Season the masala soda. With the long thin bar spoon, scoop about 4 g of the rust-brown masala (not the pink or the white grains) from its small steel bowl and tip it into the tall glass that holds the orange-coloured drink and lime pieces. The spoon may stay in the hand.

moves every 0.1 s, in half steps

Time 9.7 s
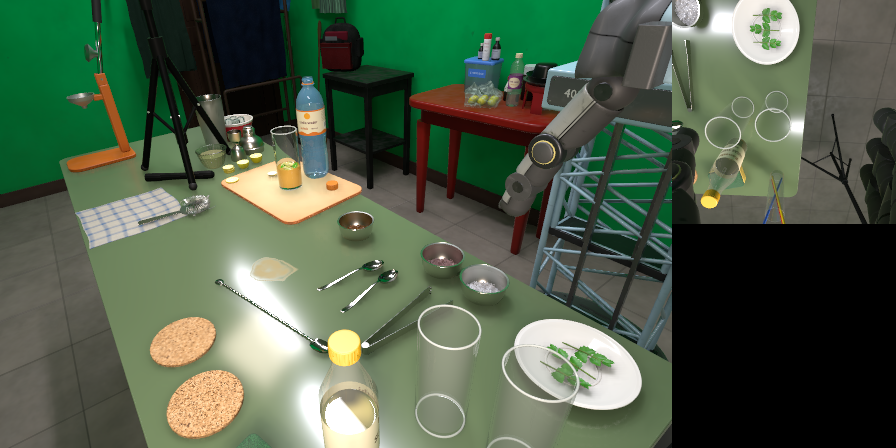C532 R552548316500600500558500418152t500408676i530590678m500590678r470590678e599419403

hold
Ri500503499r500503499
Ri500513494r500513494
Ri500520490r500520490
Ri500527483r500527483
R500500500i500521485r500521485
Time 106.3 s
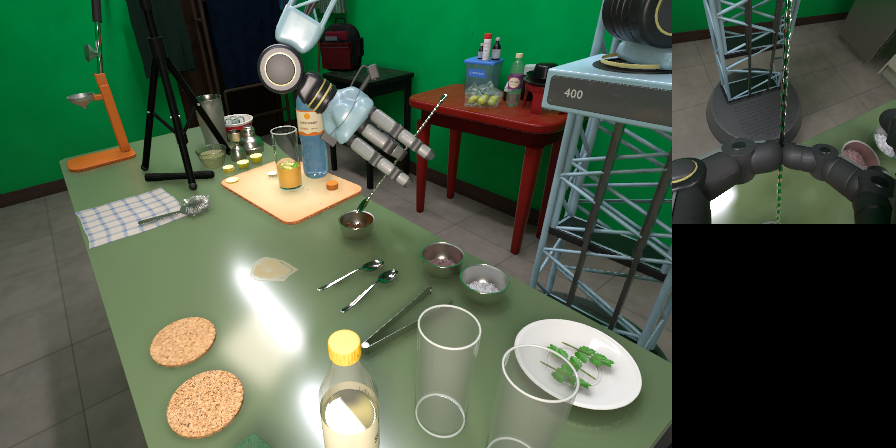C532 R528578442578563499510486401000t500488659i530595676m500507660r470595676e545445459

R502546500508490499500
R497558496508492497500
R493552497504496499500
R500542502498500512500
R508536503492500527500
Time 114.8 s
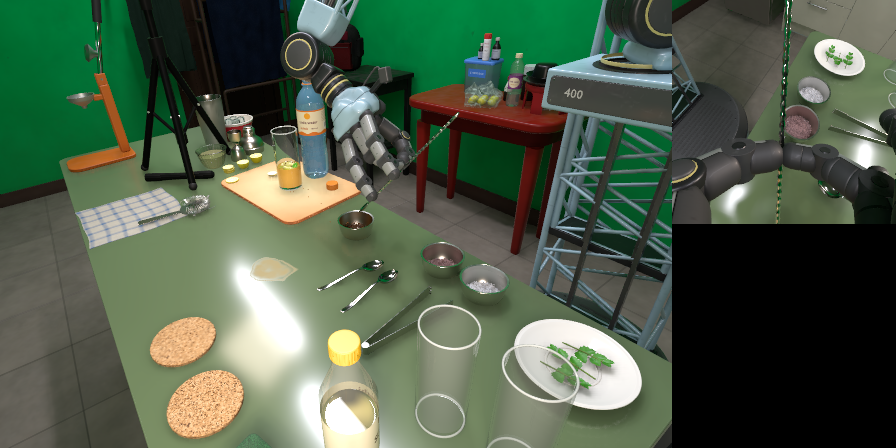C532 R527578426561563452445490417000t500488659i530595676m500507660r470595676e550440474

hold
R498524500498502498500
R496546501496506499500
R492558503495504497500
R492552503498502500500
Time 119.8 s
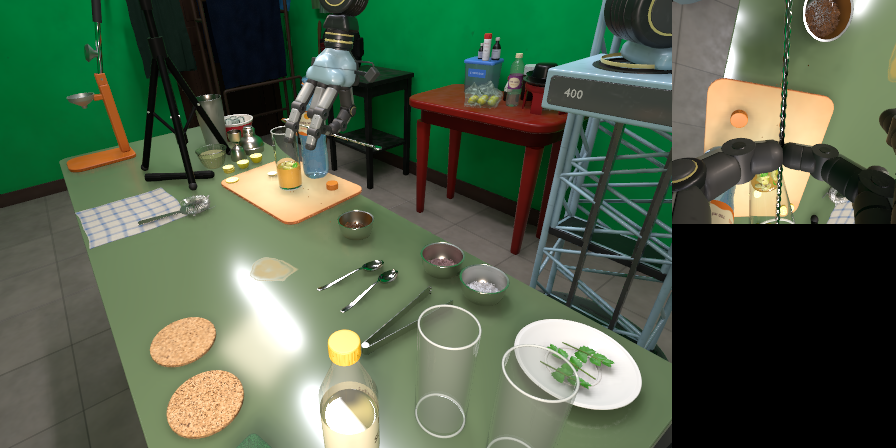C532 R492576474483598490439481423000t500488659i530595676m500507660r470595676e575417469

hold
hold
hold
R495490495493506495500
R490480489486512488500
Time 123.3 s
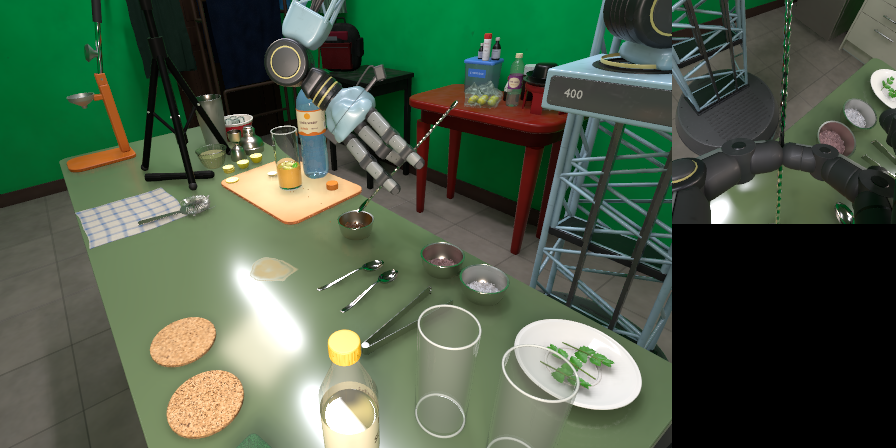C532 R529578435574563478481488403000t500488659i530595676m500507660r470595676e547443467

hold
hold
R500500500
hold
hold
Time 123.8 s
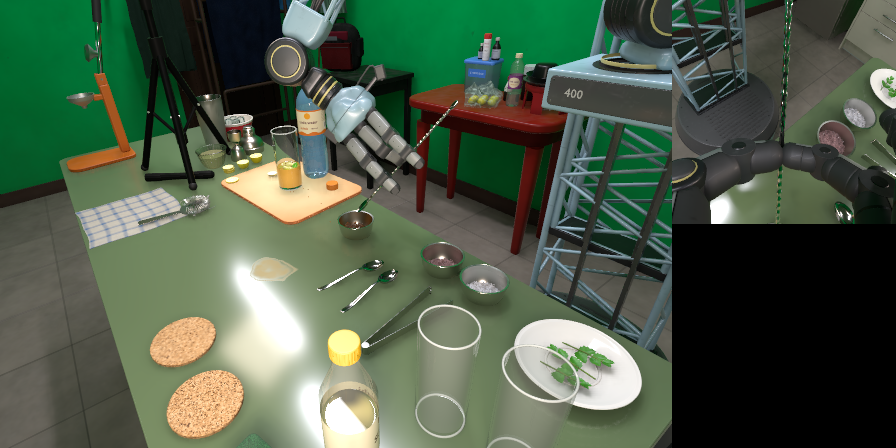C532 R529578435574563477481487403000t500488659i530595676m500507660r470595676e547443467

R498524500502498498500
R498546500501498496500
R494558499501498494500
R494552501500500498500
R502544500500500514500
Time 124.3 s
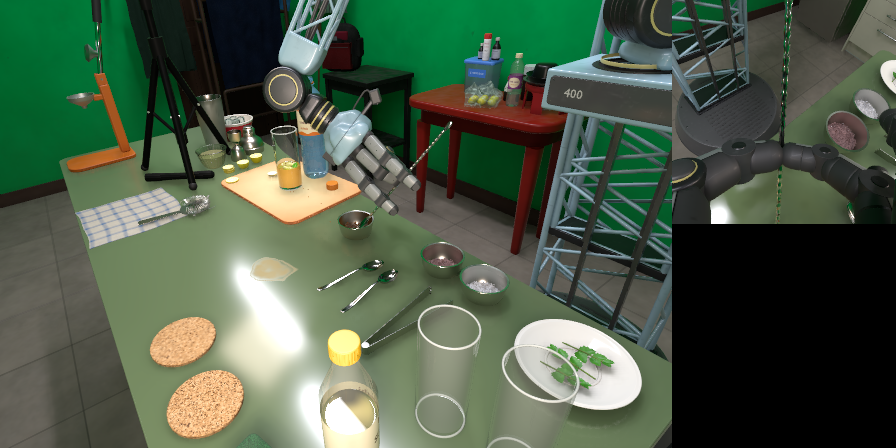C532 R527590436576562478482488402000t500488659i530595676m500507660r470595676e540452466

R510538501502500530500e523466491
R512528500501500536500
R508526499501500534500
R504526501502500530500
R504524501502500530500
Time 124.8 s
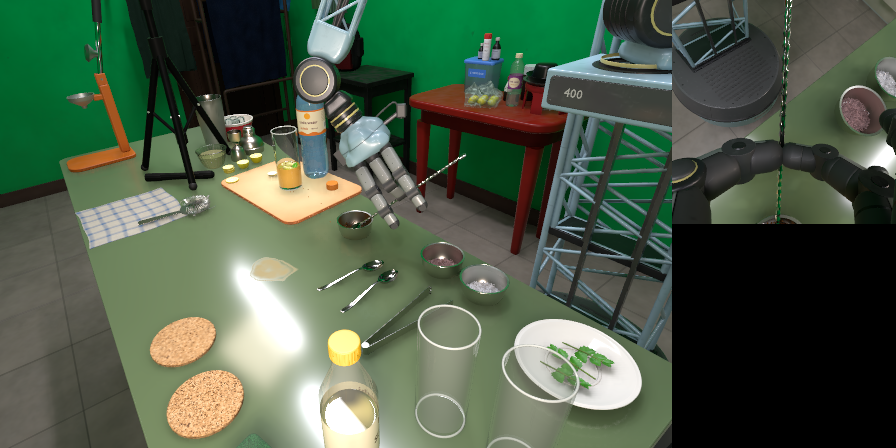C532 R529598436556581480486486402000t500488659i530595676m500507660r470595676e547443465

R514526500501500536500
R526530500500500542500
R532530499500500544500
R530528498502500544500
R522526499502500540500
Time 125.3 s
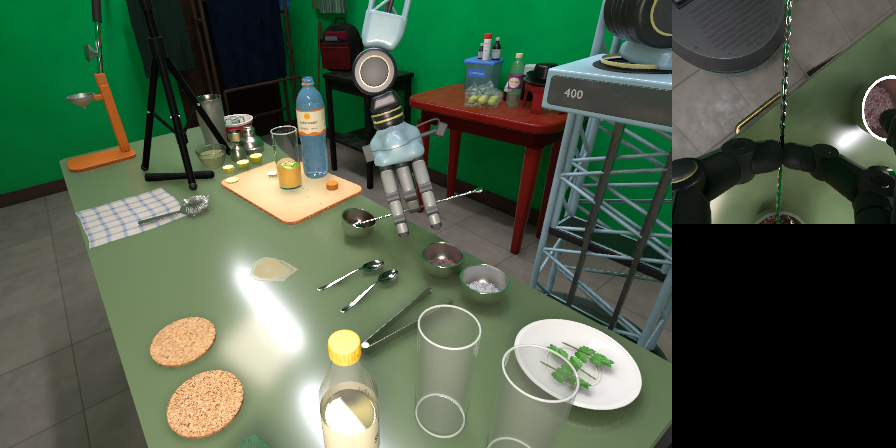C532 R535606435523595481492483402000t500488659i530595676m500507660r470595676e556433466

R514520500501500534500
R504508501
R496498501
R490494499500500498500
R490492501499500496500
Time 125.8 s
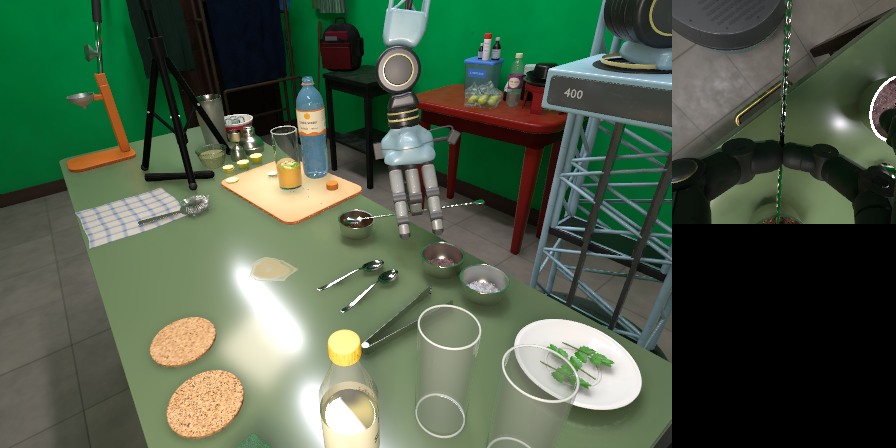C532 R534607435513597481494482402000t500488659i530595676m500507660r470595676e559430466

R494492501500500500500
R500492500501500504500
R506494499501500506500
R506494499501500506500
R508494501501500506500
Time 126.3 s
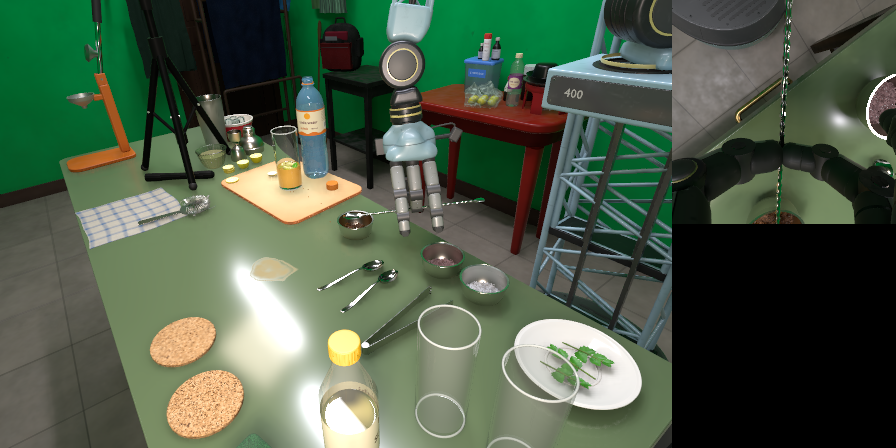C532 R535605435509598482494482402000t500488659i530595676m500507660r470595676e561428466

R510490501499500508500
R508484503499502510500
R501476506502504512500
R490466512502506512500
R479458519501510510500
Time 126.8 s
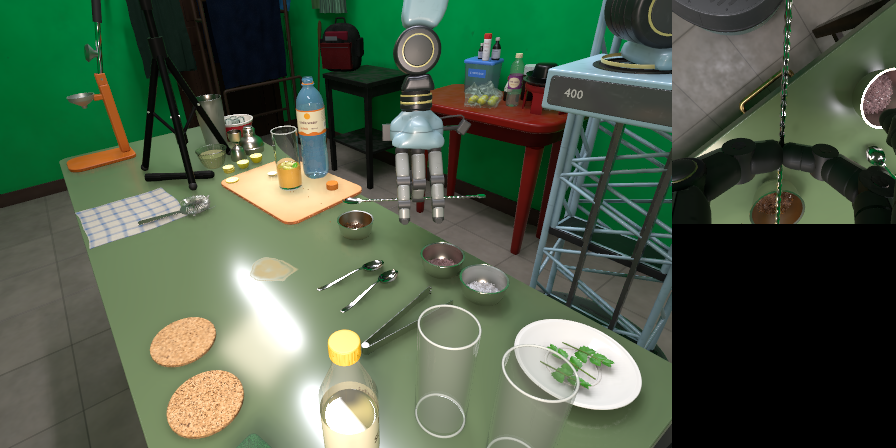C532 R534599437499598482493482402000t500488659i530595676m500507660r470595676e567423467

R464450531501516508500
R455448537501518506500
R449448542501520506500
R446448546501524506500
R444448548501526506500
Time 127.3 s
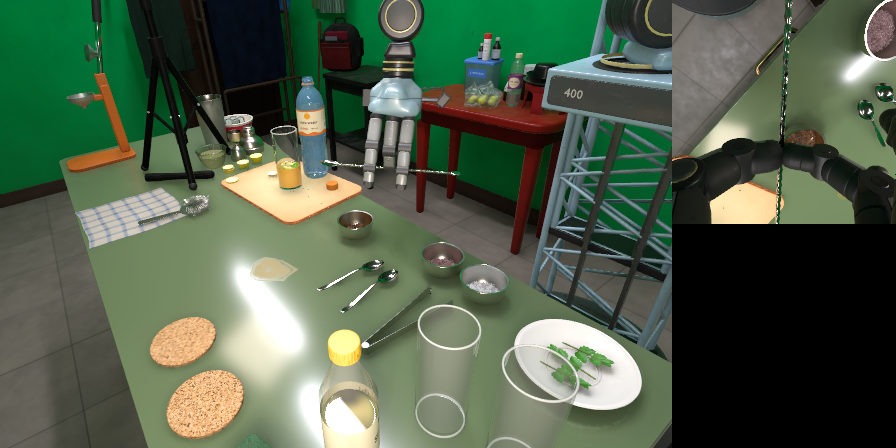C532 R522586448491598484475482405000t500488659i530595676m500507660r470595676e578415469

R445452550503524506500
R443458551503524506500
R441466551501524506500
R439474551501526504500e499500494
R439482551500526502500
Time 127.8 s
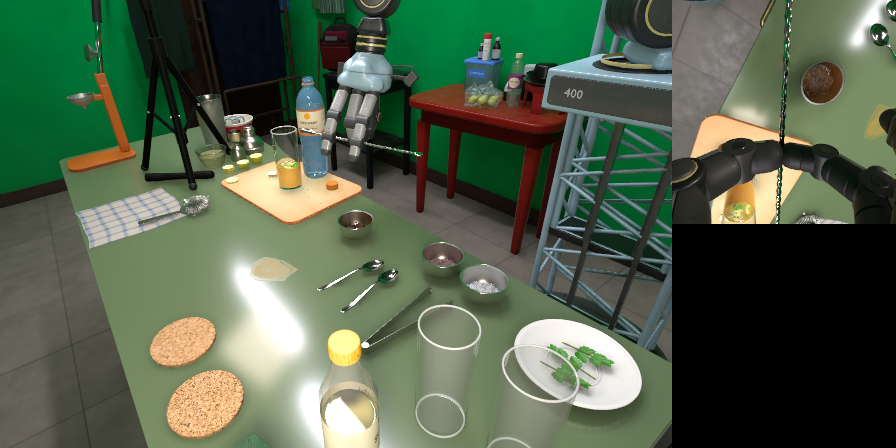C532 R507577461484598488455482412000t500488659i530595676m500507660r470595676e583413469

R440490549500524500500
R443496551500522498500
R450500546500518498500
R458502532500516498500
R471500522500512500500
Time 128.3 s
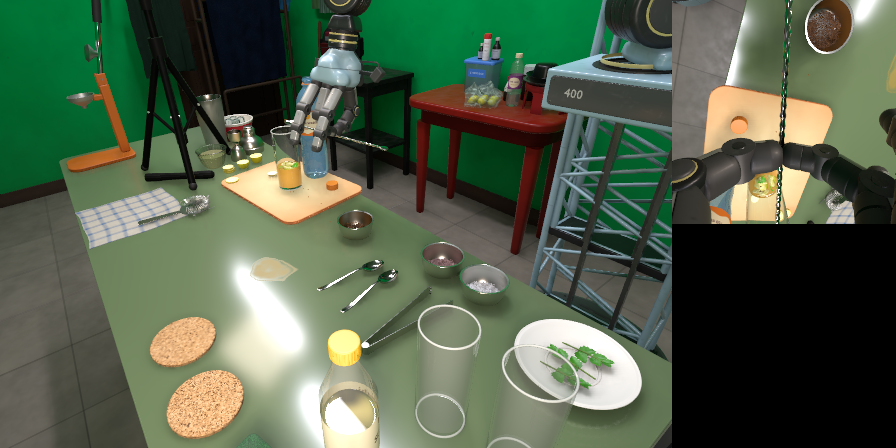C532 R494576472484598490440482422000t500488659i530595676m500507660r470595676e576417470

R482500515500508500500
R491498509
hold
R500500500
hold
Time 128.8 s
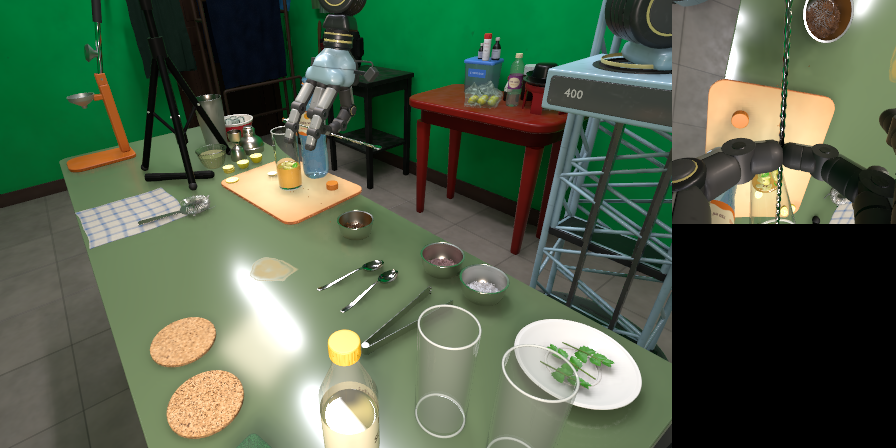C532 R492576474484598490439482423000t500488659i530595676m500507660r470595676e575418470

hold
hold
hold
hold
hold
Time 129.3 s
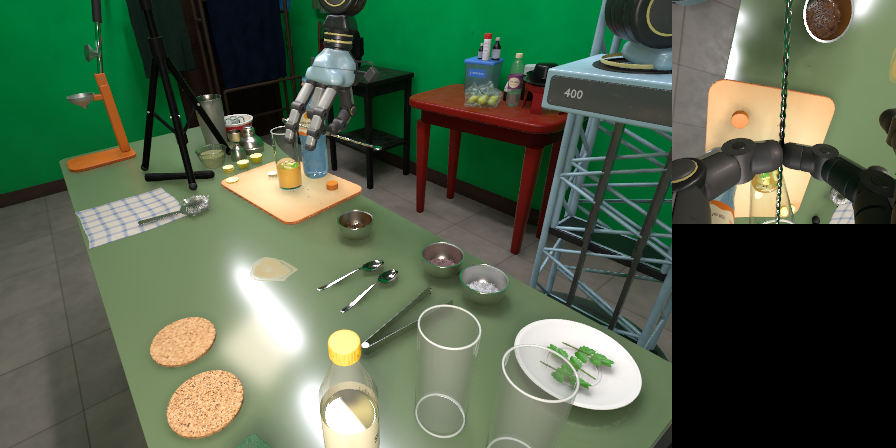C532 R492576474483598490439482423000t500488659i530595676m500507660r470595676e575418470

hold
hold
hold
hold
hold
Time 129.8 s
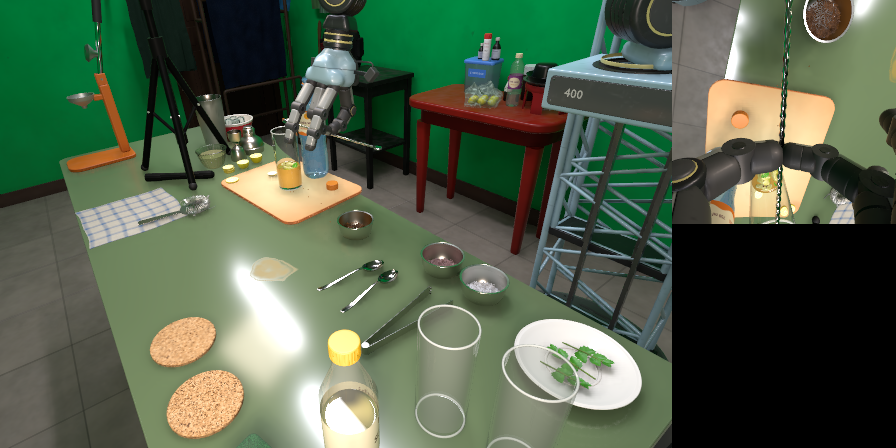C532 R492576474483598490439482423000t500488659i530595676m500507660r470595676e575418470

hold
hold
hold
hold
R497490494495504495500
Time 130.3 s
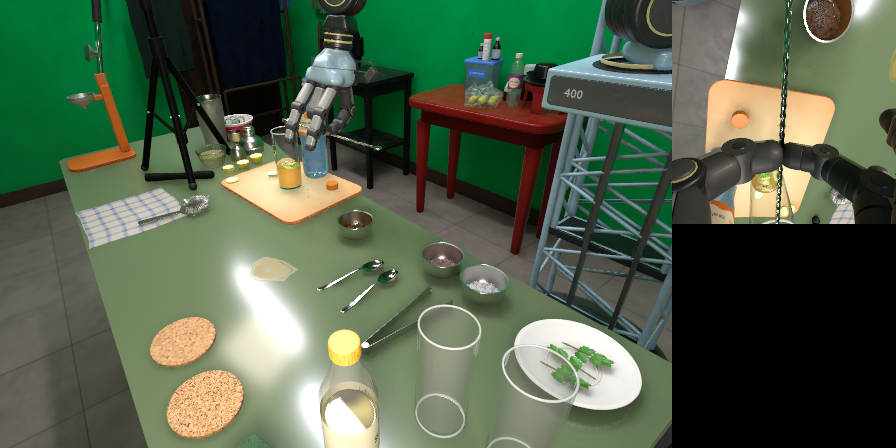C532 R492576474484598490438482423000t500488659i530595676m500507660r470595676e575418470

R491480491488510488500
R480466487476518477500
R471456482465526469500
R460448486458532464500
R452446491456536464500
